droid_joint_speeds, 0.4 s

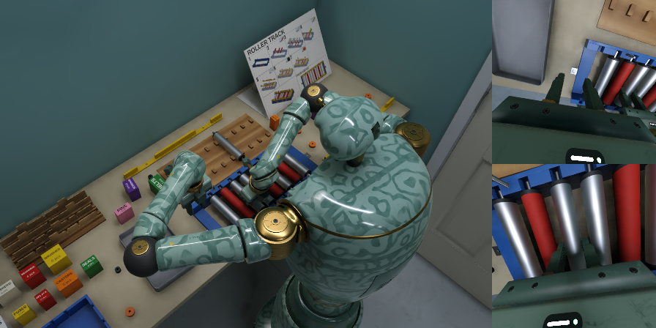R joints 97 -9 -113 103 -136 87 -94, 342 96 894, 26 3 -97, 12 -99 0, 31. L joints 94 70 -91 129 121 -106 99, 371 294 990, -1 -1 -100, 12 -99 0, 36. Torso joints 338. Base. Camera -296 609 2134, 49 -38 -79, -59 -80 1

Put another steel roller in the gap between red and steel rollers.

[0.00, 0.00, 0.00, 0.00, 0.01, 0.00, 0.00, 0.58, 0.00, 0.00, 0.00, 0.00, 0.00, 0.00, 0.00, 0.67, 0.000, 0.000, 0.000, 0.000]
